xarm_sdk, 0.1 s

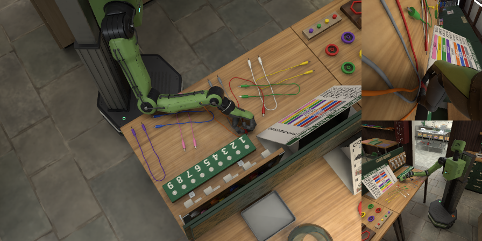R 581 -465 823, 19 -73 -66, 97 24 1, 0, tips 16 35 105, 19 55 108, 7 44 68, -10 40 60. Base. Camera 423 -1060 2512, -7 36 -93, 100 4 -6
arm.set_servo_cartesian([581.4, -464.7, 822.7, 179.0, 49.0, 103.1])
arm.set_gripper_position(0)
arm.move_thumb(16.3, 35.1, 105.2)
arm.move_index(19.0, 55.2, 107.6)
arm.move_middle(6.8, 43.5, 67.8)
arm.move_ring(-10.0, 40.2, 59.7)
base.move(0.0, 0.0, 0.0)

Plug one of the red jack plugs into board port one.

arm.set_servo_cartesian([580.4, -468.0, 818.3, 179.8, 48.7, 103.6])
arm.move_thumb(19.4, 52.9, 94.4)
arm.move_index(22.9, 35.1, 94.2)
arm.move_middle(6.8, 43.5, 64.8)
arm.move_ring(-10.0, 41.2, 56.7)
base.move(-0.2, 0.0, 0.0)
